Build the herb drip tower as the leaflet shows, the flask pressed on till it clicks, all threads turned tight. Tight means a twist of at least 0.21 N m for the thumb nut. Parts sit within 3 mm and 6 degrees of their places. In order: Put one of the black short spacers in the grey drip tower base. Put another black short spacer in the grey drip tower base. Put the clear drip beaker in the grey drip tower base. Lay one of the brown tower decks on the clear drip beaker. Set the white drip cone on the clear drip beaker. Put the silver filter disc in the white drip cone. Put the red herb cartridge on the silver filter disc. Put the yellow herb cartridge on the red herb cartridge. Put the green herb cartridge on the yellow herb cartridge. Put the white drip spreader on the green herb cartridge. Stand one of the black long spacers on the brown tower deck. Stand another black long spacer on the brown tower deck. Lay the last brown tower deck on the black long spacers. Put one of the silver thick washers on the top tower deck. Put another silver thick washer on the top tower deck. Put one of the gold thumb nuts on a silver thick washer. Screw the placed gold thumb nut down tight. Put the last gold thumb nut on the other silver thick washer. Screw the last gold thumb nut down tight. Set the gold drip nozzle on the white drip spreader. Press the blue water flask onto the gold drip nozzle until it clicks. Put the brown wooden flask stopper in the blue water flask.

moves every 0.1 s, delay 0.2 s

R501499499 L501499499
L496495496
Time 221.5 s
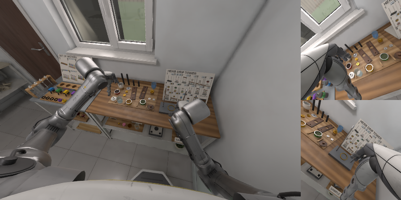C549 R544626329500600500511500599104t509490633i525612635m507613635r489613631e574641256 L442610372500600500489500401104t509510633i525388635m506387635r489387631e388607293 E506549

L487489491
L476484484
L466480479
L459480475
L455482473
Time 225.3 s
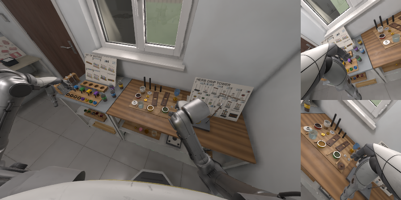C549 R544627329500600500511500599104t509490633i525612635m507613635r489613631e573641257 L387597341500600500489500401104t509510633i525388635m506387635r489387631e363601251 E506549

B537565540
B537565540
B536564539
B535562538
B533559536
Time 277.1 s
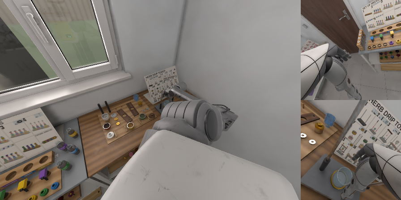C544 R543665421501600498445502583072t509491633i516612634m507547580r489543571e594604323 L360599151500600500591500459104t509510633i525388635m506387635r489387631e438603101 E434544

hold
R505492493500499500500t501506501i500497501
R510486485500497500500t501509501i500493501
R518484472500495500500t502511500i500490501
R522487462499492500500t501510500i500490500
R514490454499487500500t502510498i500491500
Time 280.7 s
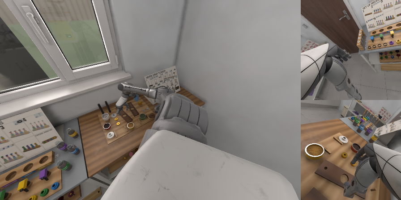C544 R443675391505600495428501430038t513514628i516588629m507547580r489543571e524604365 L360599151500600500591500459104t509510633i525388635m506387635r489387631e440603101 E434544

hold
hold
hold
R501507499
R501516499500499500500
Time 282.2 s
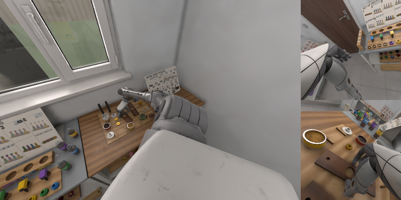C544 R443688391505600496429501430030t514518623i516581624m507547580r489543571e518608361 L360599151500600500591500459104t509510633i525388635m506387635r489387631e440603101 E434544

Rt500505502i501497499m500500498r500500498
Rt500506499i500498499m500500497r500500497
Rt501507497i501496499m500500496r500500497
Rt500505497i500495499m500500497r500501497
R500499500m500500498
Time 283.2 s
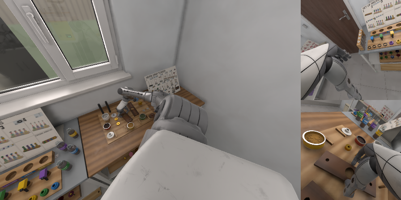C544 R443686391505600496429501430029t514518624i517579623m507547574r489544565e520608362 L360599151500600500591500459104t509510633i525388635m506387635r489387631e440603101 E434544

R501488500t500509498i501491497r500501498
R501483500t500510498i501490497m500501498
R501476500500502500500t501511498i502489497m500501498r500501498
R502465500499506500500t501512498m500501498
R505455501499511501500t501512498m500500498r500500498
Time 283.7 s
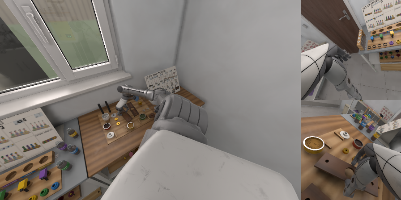C544 R443678391505600497428502430029t514518623i517579623m507548570r489546562e523605364 L360599151500600500591500459104t509510633i525388635m506387635r489387631e440603101 E434544

R513452503498515501500t500512498i501488496r500500499
R522455505498518500500t501512498
R528459508498519500500t500512498
R530462509498519501500t501512497
R532464509497520501500t501512497
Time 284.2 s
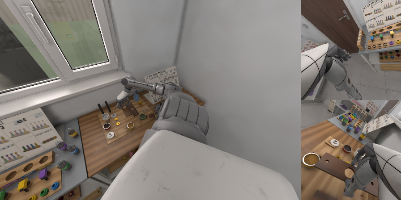C544 R451654394504600493411500454029t514518624i517579623m507548568r489546561e542596367 L360599151500600500591500459104t509510633i525388635m506387635r489387631e439603101 E434544

R533465509497520500500t501512498m500501499r500500499
R534466509498520500500t501512498
R534466510498519500500t501512498
R534466510498519500500t501512498
R535466510498519500500t501512498
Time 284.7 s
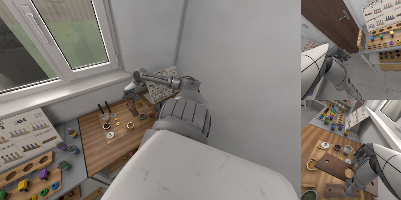C544 R467636399500599490401498488030t514518624i517579623m507549567r489546560e564584364 L360599151500600500591500459104t509510633i525388635m506387635r489387631e439603101 E434544

R535467509498520500500t501512498
R536466510498520500500t501512498
R536465510498519500500t501512498
R536465510498519500500t501512498
R536465510498519500500t501512498
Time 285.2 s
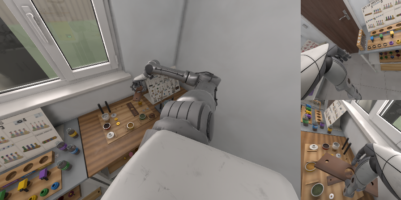C544 R485619404495599487403498522030t514518624i517579623m507549567r489546560e582575356 L360599151500600500591500459104t509510633i525388635m506387635r489387631e439603101 E434544

R537465511498520500500t501512498
R538464511498520500500t501512498
R539464511498520499500t501512498
R540466511498519499500t501512498
R542469512498519500500t501512498i502488496
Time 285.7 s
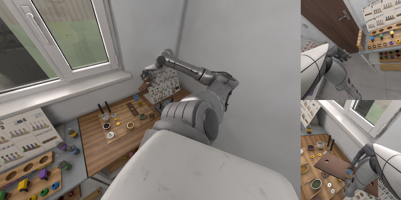C544 R503601409490599487416498555030t514518624i517579623m507549567r489546560e593571347 L360599151500600500591500459104t509510633i525388635m506387635r489387631e439603101 E434544

R547477513498519500500t501512498
R551486514498519500500t501512498e512509483
R554500515498517499500t501512498e508520483
R553513515498514499500t501512498
R547524514499510499500t501512498
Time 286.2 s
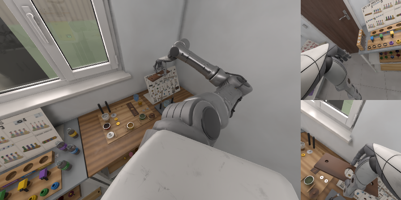C544 R527593417485598488437500578030t514518624i517579623m507549567r489546560e600573338 L360599151500600500591500459104t509510633i525388635m506387635r489387631e438603101 E434544

R540529511499507500500t501512498
R530526507500505500500t501512498
R520520504t501512498
R510510502t501512498
Rt501513498
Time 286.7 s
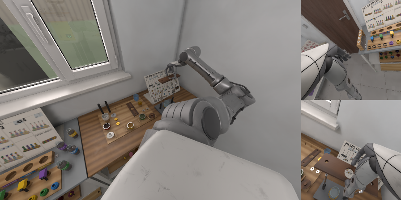C544 R542605421484598488445501584030t514518624i517579623m507549567r489546560e602580331 L359599151500600500591500459104t509510633i525388635m506387635r489387631e438603101 E434544

Rt501513498
Rt501512498
Rt501512498
Rt501512498
R501505499499500500500t501512498
R501515499t501512498
R501523500498500500500t501513498
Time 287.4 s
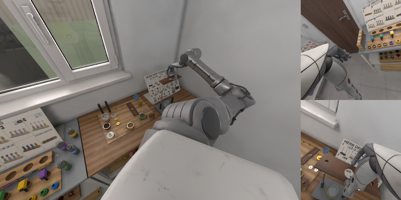C544 R543606421484598489445501584030t514518624i517579623m507549567r489546560e603580331 L360599151500600500591500459104t509510633i525388635m506387635r489387631e438603101 E434544

R500526500497500499500t501513498
R500523500t501512497
R500517499499500500500t501512497
R501511499t501512497
R501508499t501512498
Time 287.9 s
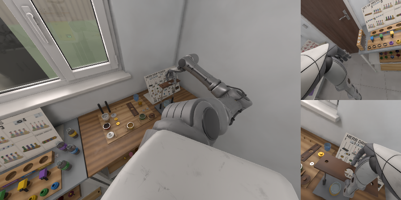C544 R543618421485598484445505583030t514518624i517579623m507549567r489546560e601584330 L360599151500600500591500459104t509510633i525388635m506387635r489387631e438603101 E434544

R501505499t501512498
Rt501512498
Rt501512498
R500499499t501513498
Rt501513498
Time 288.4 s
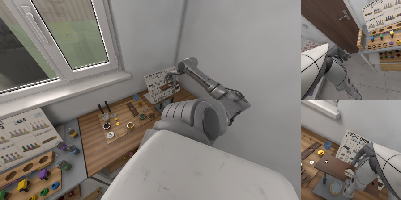C544 R543621421485598484445505583030t514518624i517579623m507549567r489546560e601586330 L360599151500600500591500459104t509510633i525388635m506387635r489387631e438603101 E434544

R500505499t501510498i501491497
R501514499t501509498i501492498
R501523499t501507498i501494498
R501527500t501507498
R500528500t500506498i500495498r500500501
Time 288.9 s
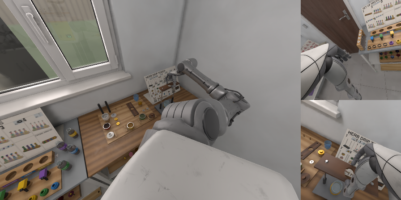C544 R543626421485598484445505583030t514518624i517579623m507549567r489546560e600588329 L360599151500600500591500459104t509510633i525388635m506387635r489387631e438603101 E434544

R500527499i500495499m500499501
R501528499i500496499m500499502r500500501
R501528499r500500501
R501528499t500505499
R500528500m500500501r500499501
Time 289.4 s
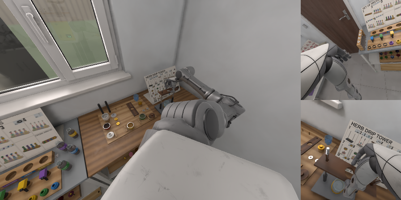C544 R543641421485598484445505583029t514518623i517579623m507548569r489546561e597595328 L360599151500600500591500459104t509510633i525388635m506387635r489387631e438603101 E434544

R500527500r500499501
R501527499m500500501
R501528499r500500501
R501528500m500500501
R500525499
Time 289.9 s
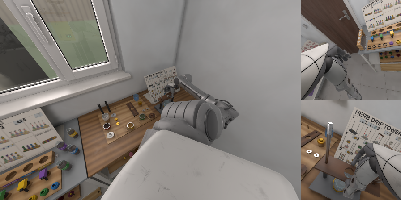C544 R543656421485598484445505583030t514518623i517579623m507548570r489545562e594602326 L360599151500600500591500459104t509510633i525388635m506387635r489387631e438603101 E434544

R500520499
R500514499
hold
hold
hold
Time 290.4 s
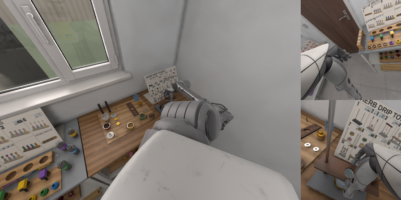C544 R543665421485598484445505583030t514517623i517579623m507548571r489545563e591606326 L360599151500600500591500459104t509510633i525388635m506387635r489387631e438603101 E434544

Rt500504500i500497500
Rt500501500i500499500
Rt500499500i500501500
R501499500t500499501
Rt500498502i500502500
Rt499497503i499504502m500500502r500499502
Rt498493506i499508506m500499505r500499505
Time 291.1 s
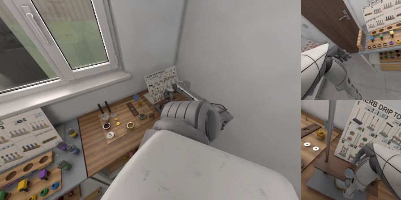C544 R543665421485598484445505583032t514516625i517581623m507548571r489545563e591605326 L360599151500600500591500459104t509510633i525388635m506387635r489387631e438603101 E434544

Rt499497503m500500506r500499506
Rm500499506r500499505
Rt500502499
Rm500500502r500500502
Rt500501499r500500501
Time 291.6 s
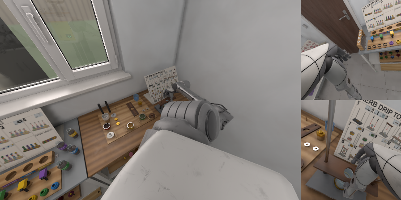C544 R543665421485598484445505583038t513513628i516588629m507547579r489543570e591605326 L360599151500600500591500459104t509510633i525388635m506387635r489387631e438603101 E434544

Rm500500501
hold
R501498499
R501490499
R500481499
R500478499
R501481499
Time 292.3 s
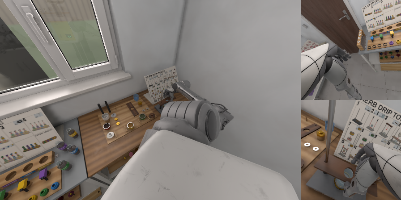C544 R543662421485598485445505583038t513514628i516588629m507547580r489544571e592604326 L360599151500600500591500459104t509510633i525388635m506387635r489387631e438603101 E434544

R501488499
hold
hold
hold
Rt500499501i500501501
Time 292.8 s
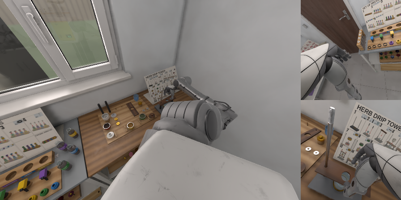C544 R543656421485598485445505583038t513513628i516588629m507547580r489544571e594602326 L360599151500600500591500459104t509510633i525388635m506387635r489387631e438603101 E434544

Rt499495503i500507504
Rt497487506i500515506
Rt497482505i501518504
Rt497484502i501514501
Ri501507499
Rt499496499
Ri500501500
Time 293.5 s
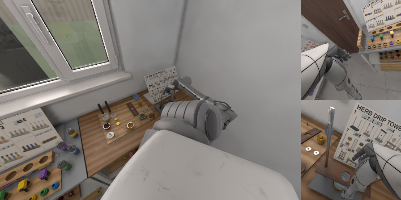C544 R543656421485598484445505583070t509492634i516611635m507547580r489544571e594602326 L360599151500600500591500459104t509510633i525388635m506387635r489387631e438603101 E434544

hold
hold
hold
R504494494t501506501i500497501
R508489487t502509501i500493501
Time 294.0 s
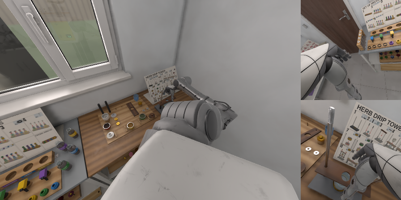C544 R543656421485598484445505583073t509490633i517612634m507547580r489544571e594602326 L360599151500600500591500459104t509510633i525388635m506387635r489387631e438603101 E434544

R513488480500499500500t502511501i500491501
R517490474t502510500i500491500
R522492468500498500500t502510500i500491500
R524494462500498500500t501503500i500496500
R522495456501497500500t501503500i500496500
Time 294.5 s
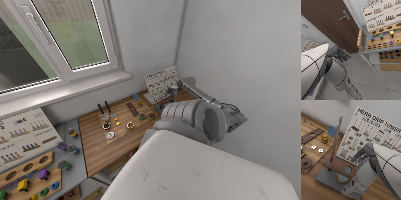C544 R551651409486598485443504582049t511507634i517597636m507547580r489544571e601599316 L360599151500600500591500459104t509510633i525388635m506387635r489387631e438603101 E434544

R515495451501496500500t500499500i500499500
R493497455501493499500t500505500i500495500m500500498r500500499
R469499463501492499500t500499500i500499500m500501500r500500501
R452502474501491499500t500499500m500500501r500500501
R446503484501492500500t500504500i500495500m500500499r500500499
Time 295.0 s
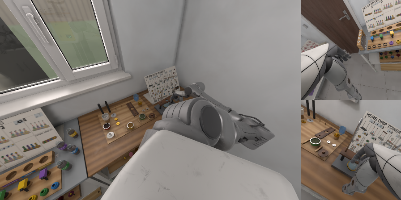C544 R548650388489598487436503577046t512509634i517594636m507547580r489544571e608597298 L359599151500600500591500459104t509510633i525388635m506387635r489387631e438603102 E434544

R444503491502492500500t500499500i500499500m500499500r500500499e483521515
R443502494502493500500t500499500i500499500m500500501
R442502496502493499500t500499500i500502500m500500501r500500501
R443503496502493499500
R443503497502493500500
